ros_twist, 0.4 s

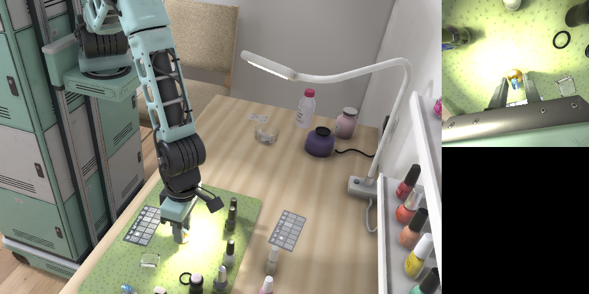R 604 -447 31, 0 0 -100, 1 -100 0, 30. Camera 837 -954 674, -24 77 -59, 94 33 5

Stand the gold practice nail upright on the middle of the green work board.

twist: {linear: {x: 0.001, y: 0.002, z: 0.002}, angular: {x: 0.00, y: 0.00, z: 0.00}}
gripper: {position: 0.030}
